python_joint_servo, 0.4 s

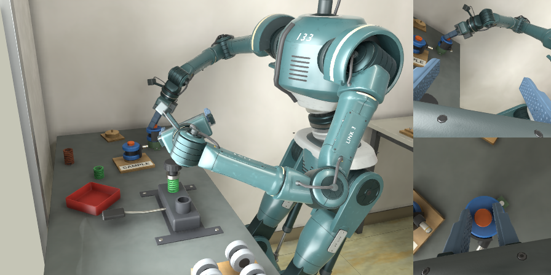R joints 38 78 -59 116 -136 67 75, 439 -415 95, 42 -23 -88, -48 -88 -1, 30. L joints 32 24 -22 88 -63 85 -45, 441 51 252, -24 -97 -7, -89 19 42, 110. Torso joints 416. Base. Camera 689 952 574, -30 -88 -36, -95 32 1
right.servo_j([0.664, 1.359, -1.026, 2.023, -2.377, 1.161, 1.316])
right.gripper.move(0.030)
left.servo_j([0.567, 0.411, -0.392, 1.541, -1.096, 1.482, -0.780])
left.gripper.move(0.110)
torso.move(0.416)
base.move(0.000, 0.000, 0.000)

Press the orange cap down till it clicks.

right.servo_j([0.679, 1.371, -1.011, 2.035, -2.350, 1.180, 1.301])
right.gripper.move(0.036)
